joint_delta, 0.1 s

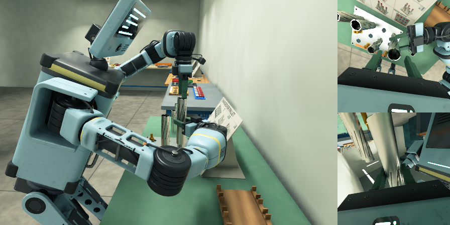R joints 94 34 -80 89 -16 66 -92, 436 0 229, -50 87 0, -87 -50 -1, 41. L joints 145 11 -91 86 120 -97 79, 438 -3 353, 0 1 -100, 3 -100 -1, 62. Torso joints 427. Base. Camera 278 -885 542, 11 95 -29, 99 -11 2

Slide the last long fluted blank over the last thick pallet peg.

R500500501501501499500461 L479506491532481525517500 B500500500
